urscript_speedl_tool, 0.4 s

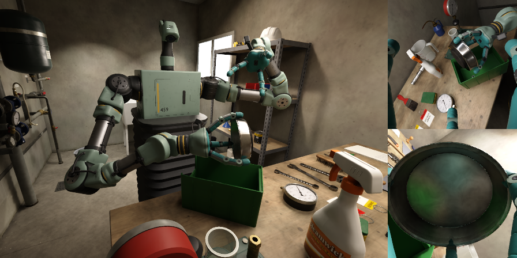R 140 189 493, 99 -13 -2, -8 -49 -87, 138, tips 0 -84 145, 65 35 148, -65 35 147. L 208 3 654, -33 48 -81, -93 -3 36, 142, tips 0 82 147, 71 -41 147, -71 -41 147. Camera 1317, 1 30 95, 100 -3 0

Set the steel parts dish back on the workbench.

speedl(in_tool([0.004, 0.001, 0.047, 0.33, -0.56, 0.00]), a=5) # right
rq_move(33) # right
set_thumb([0.000, 0.000, 0.000]) # right
set_index([0.000, 0.000, 0.000]) # right
set_middle([0.000, 0.000, 0.000]) # right
speedl(in_tool([0.000, 0.000, 0.000, 0.00, 0.00, 0.00]), a=5) # left
rq_move(0) # left
set_thumb([0.000, 0.000, 0.000]) # left
set_index([0.000, 0.000, 0.000]) # left
set_middle([0.000, 0.000, 0.000]) # left
